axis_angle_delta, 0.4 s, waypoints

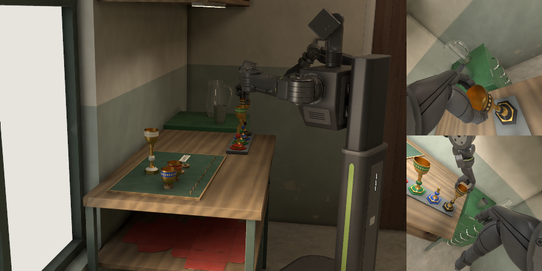R 441 -340 1029, 0 0 -100, 97 26 0, 81, tips 13 -10 103, 18 89 104, 3 90 105, -11 90 102, -24 88 86. L 617 -184 951, 0 0 -100, -80 60 0, 48, tips 13 -8 104, 20 -68 105, 5 -69 105, -8 -34 51, -18 -33 47. Base. Camera -925 1950 1394, 63 -74 -23, -76 -65 1

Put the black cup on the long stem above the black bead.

right position: 0.0 0.0 0.0; rotation: -0.99 0.12 -0.04 0.1; thumb: 0.0 0.0 0.0
left position: -0.1 -0.1 0.3; gripper: 3.3; thumb: 0.0 -0.3 0.0; index: 0.0 0.2 0.0; middle: 0.0 0.2 0.0; ring: 0.0 0.0 0.2; little: 0.0 0.0 0.1
base: 0.0 0.0 0.0
